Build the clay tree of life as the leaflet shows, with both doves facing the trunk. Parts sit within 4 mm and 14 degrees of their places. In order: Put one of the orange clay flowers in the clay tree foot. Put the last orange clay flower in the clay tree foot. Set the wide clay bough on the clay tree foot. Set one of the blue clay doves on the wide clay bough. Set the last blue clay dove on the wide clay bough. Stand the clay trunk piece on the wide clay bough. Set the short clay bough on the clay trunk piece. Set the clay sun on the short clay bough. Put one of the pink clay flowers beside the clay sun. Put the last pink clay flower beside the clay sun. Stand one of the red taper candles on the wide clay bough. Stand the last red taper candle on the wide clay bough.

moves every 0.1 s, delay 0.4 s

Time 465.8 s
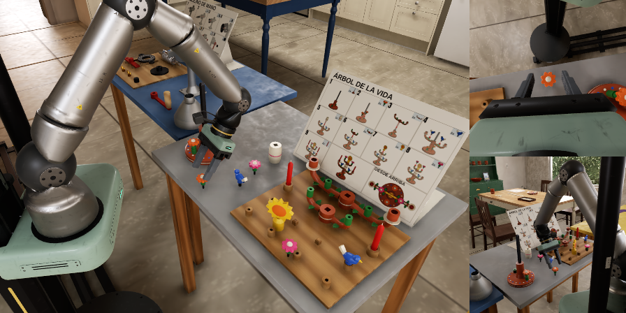C537 R474662448455585472447500585056e448544436

R500513500
R500508500
R500504500
hold
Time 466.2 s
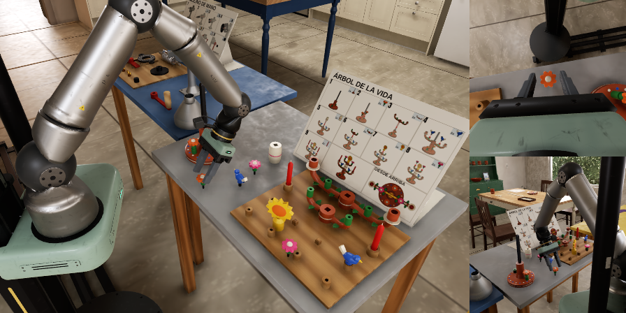C537 R474667448455585472447500585043e450546438

hold
R500500500500500499487
hold
hold
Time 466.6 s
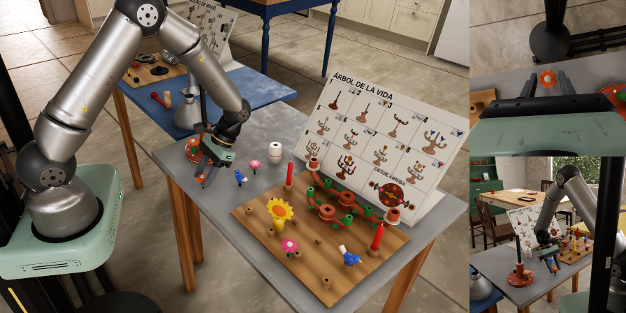C537 R474670448455585472447500585043e452548439

hold
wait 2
R500494500
R500486500
R501478502
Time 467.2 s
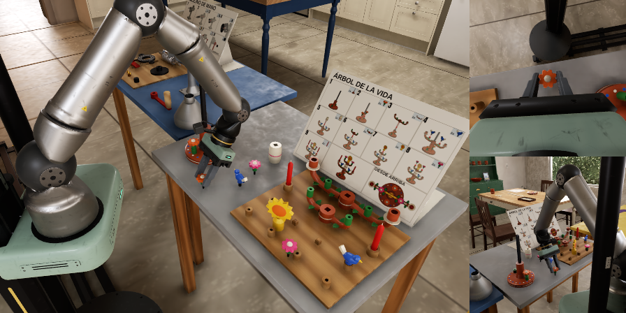C537 R474670448455585472447500585035e452548439

R504473506500499501500
R513473515500496501500
R523476525500493500500
R530480530499491500500
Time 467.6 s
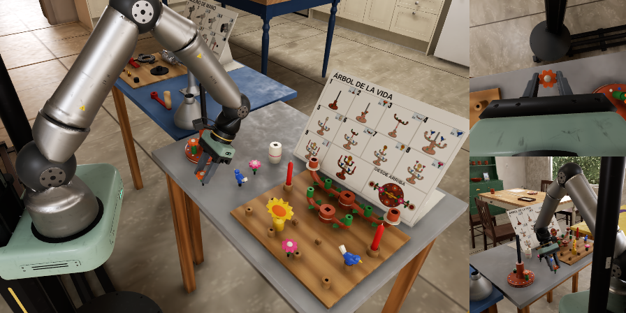C537 R474666448456585472447500585035e450547438

R535483532499489500500e510518519
R536487535500489500500e513522522
R534489538500488500500
R528492541500488500500
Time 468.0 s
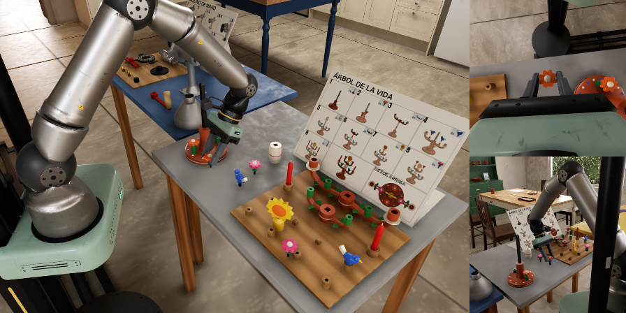C537 R483654457458585468439500579035e449546439

R519495544501488500500
R503499545501489500500
R489504543500489499500
R476508538500489499500
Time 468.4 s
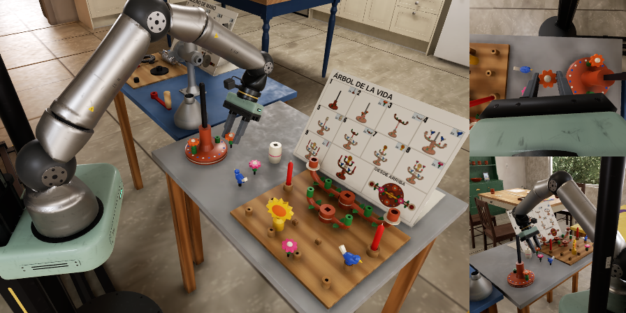C537 R497648472463585462428500569035e453554446

R468511532500491500500
R469514523500495500500
R474517516501498500500
R484517509501499500500
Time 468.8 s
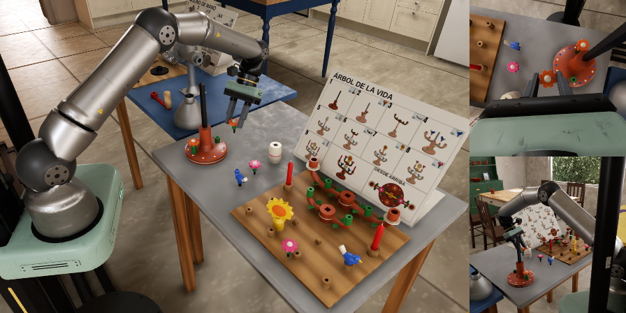C537 R494649493471585455416500554035e453565459

R494515503
R499510501
hold
R500500500
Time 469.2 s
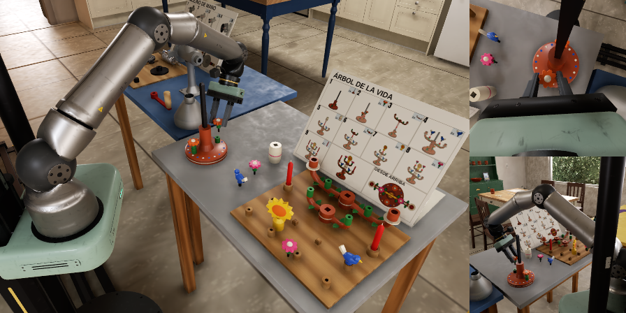C537 R483656500474585454413500549035e449566464

hold
hold
hold
hold
R500501500
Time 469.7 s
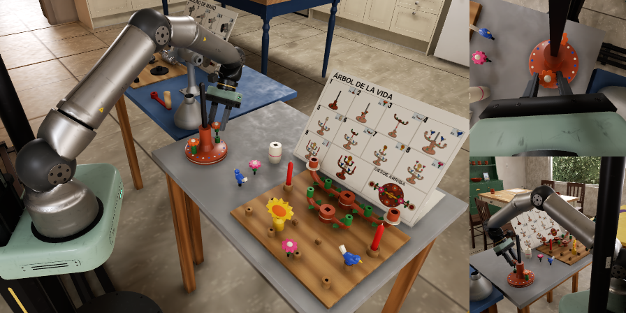C537 R483659501474585455413500549035e449567464

R500503500
R500504500499500500500
R501504500
R501505500
R500505499
R500505500
R500505500
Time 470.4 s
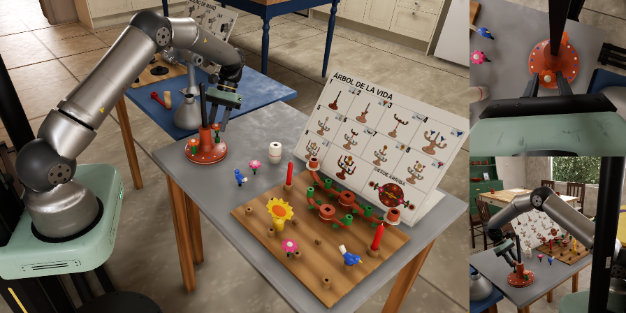C537 R483660501474585454413500549035e449567465

R500505500
R500505500
R500505500
R500504500
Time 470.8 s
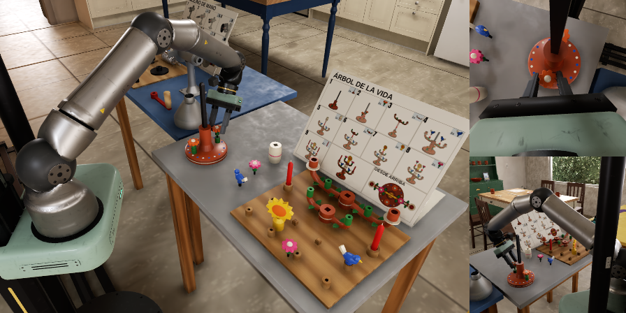C537 R483662501474585454413500549035e450568465

R500502500
hold
hold
R500500500500500500511
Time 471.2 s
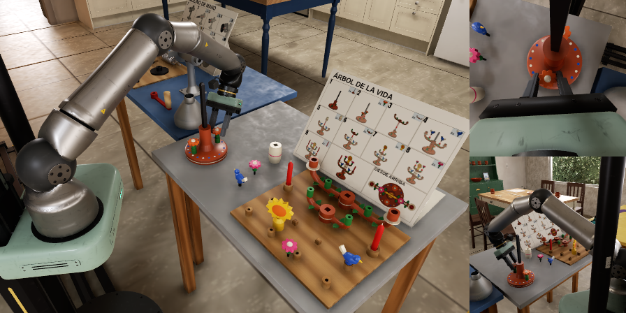C537 R483665501474585454413500549035e450570466

hold
hold
hold
hold
hold
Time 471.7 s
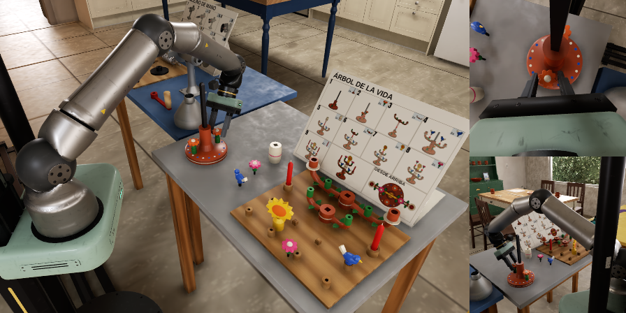C537 R483665501474585454413500549046e450570466

R502495503
R504489506
R506484507
R511481504500499500500
R521480494500497500500
R530481482499495501500
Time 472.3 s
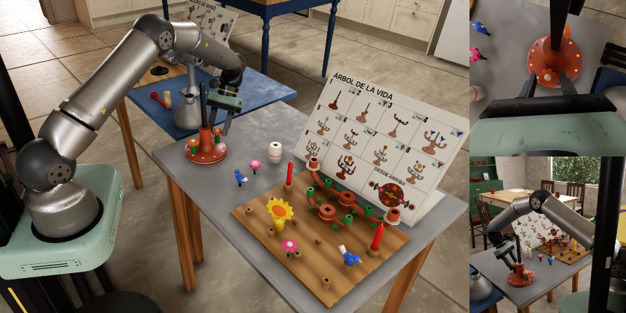C537 R484662502474585454413500549046e450570466

R536482473499490501500
R540484469498485500500
R541485466498483500500
R541487465498483501503
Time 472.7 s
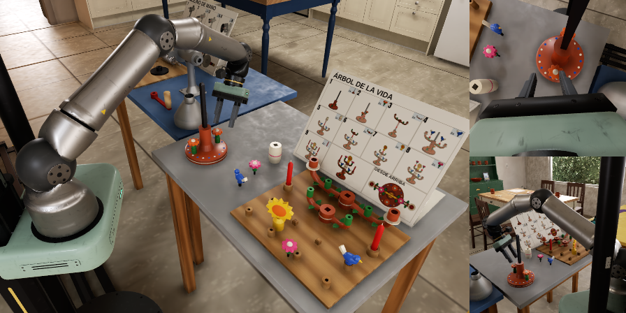C537 R491655501475585453411500546046e451570465

R542489464498483501500
R542490465498483500504
R542491465497483499500
R541492464497482499504
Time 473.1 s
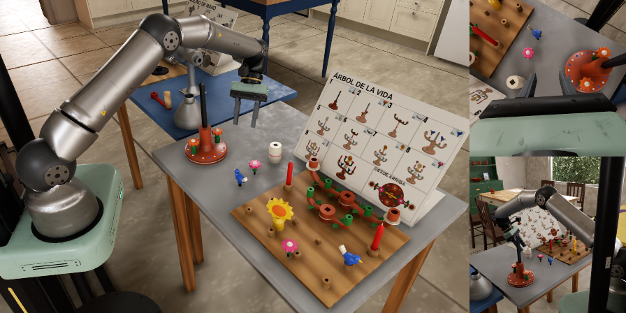C537 R509648487486583447403500526048e456568459

R541494464498482500500
R541495464498483499504
R542497464498483499500
R542498464498482499500
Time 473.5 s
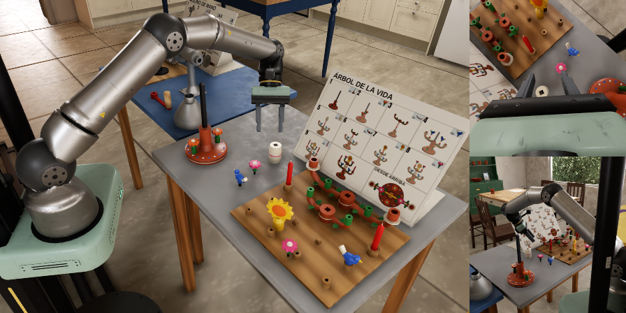C537 R529643469502581441400500496057e460565451

R542500464498482499500
R541503465498483499500
R541507465498483498500
R540511465499484498500
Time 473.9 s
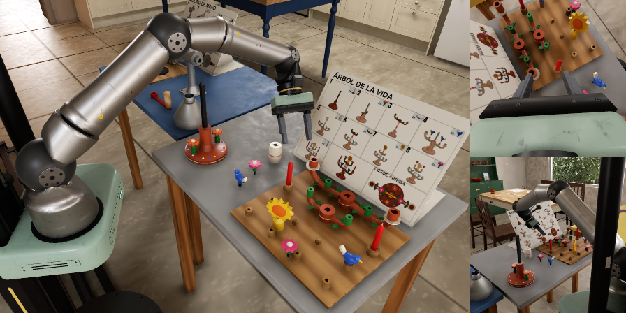C537 R548642453518579442405500470061e464563443

R537517467499487499500
R533524471499491499500
R523529479500495499500
R513530488
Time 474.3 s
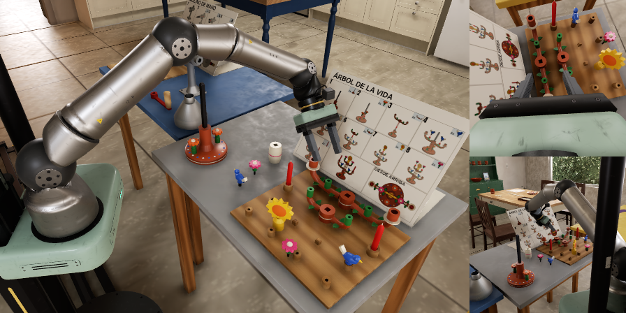C537 R566644437534577446415500447061e470564435

R506525496
R502518499
R500509500
R499503500
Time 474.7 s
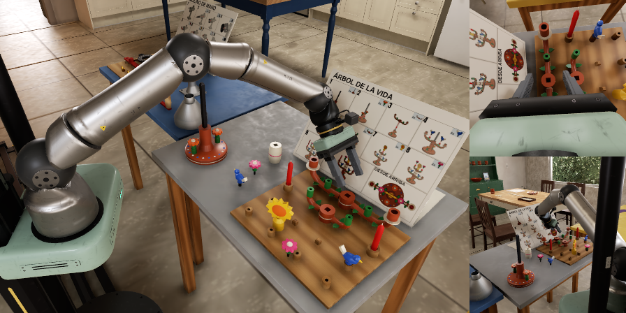C537 R576654427538577449420499439061e475570431

hold
hold
hold
R500503500
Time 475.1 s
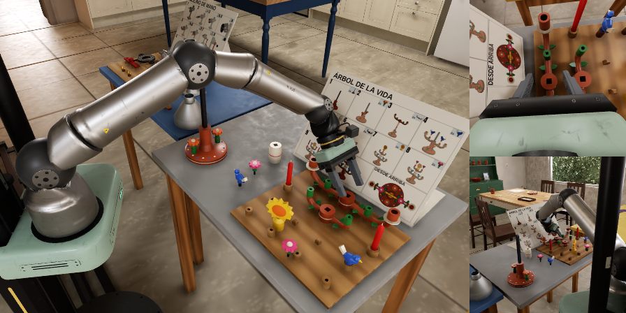C537 R577661427539577449420500439061e478575432

R500507500
R500513500
R500517500500500500490
R499519500
R499516500
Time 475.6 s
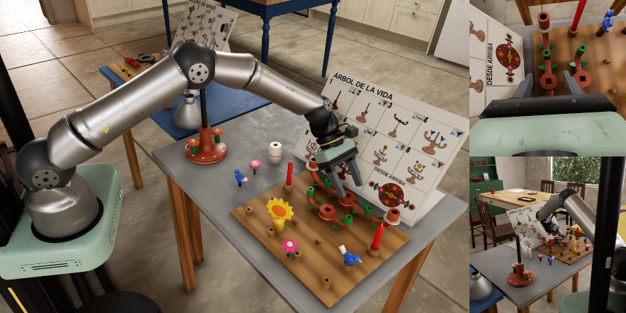C537 R577662427539577449420500439061e478575432

R500510500
R501507500
hold
R500501500500500500497
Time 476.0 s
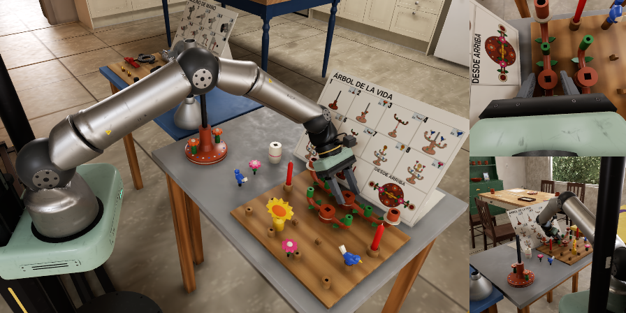C537 R577669427539577449420500440051e479579433

hold
R500500500500500500480
hold
hold
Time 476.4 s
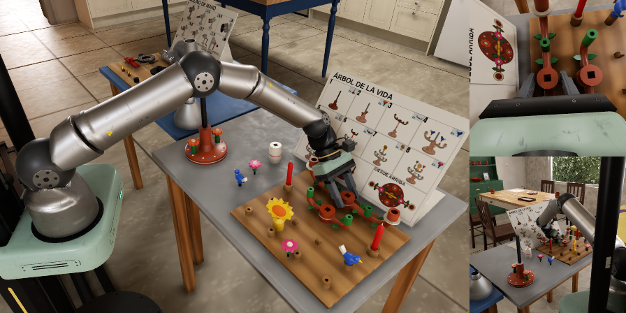C537 R577671427539577449420500440048e480580433

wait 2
R500493500
R499485501
R497473502
R493464505
R484458511
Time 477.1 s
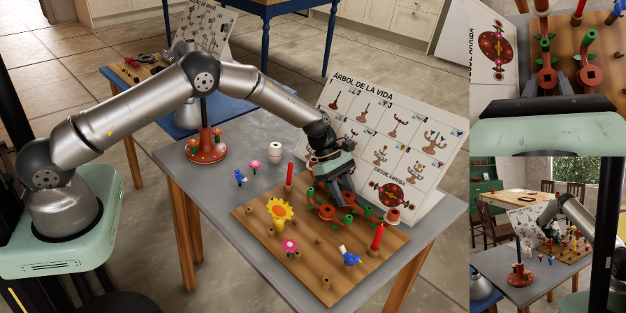C537 R577671427539577449420500440038e480580433

R475459516
R469462520
R466465522500499500500
R464467523
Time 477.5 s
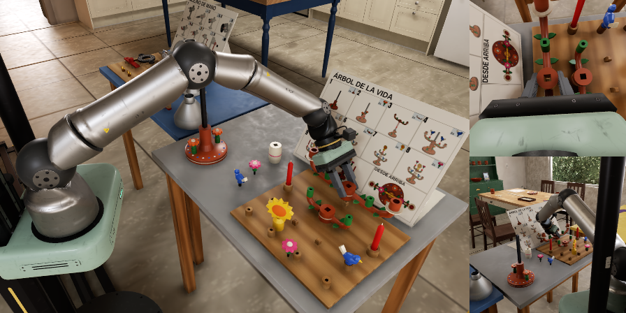C537 R574659428539577449420500439038e474570432

R463469524
R463472525
R462473525
R461473525
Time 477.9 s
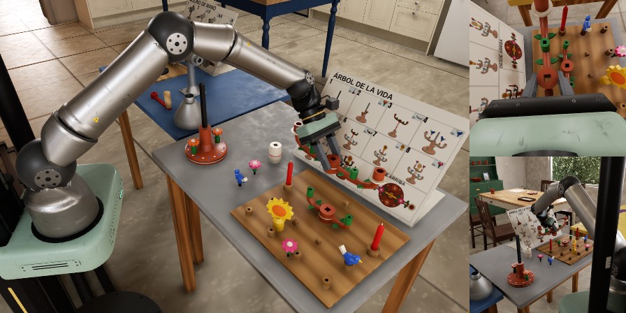C537 R563644436540577450421500439038e465558434

R460474526499499500500
R460476527
R460477527
R459478527500500501500
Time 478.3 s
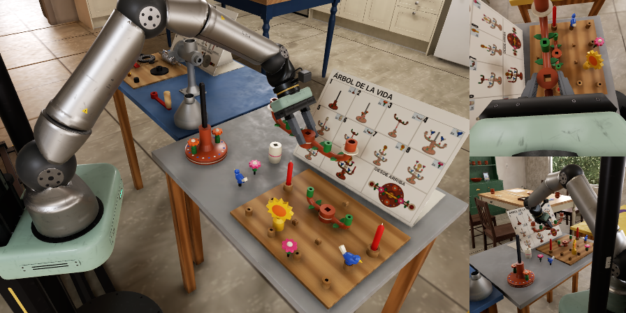C537 R544630448540577450421501438038e449545435

R459478527
R459478527500499500500
R458480527
R457481527
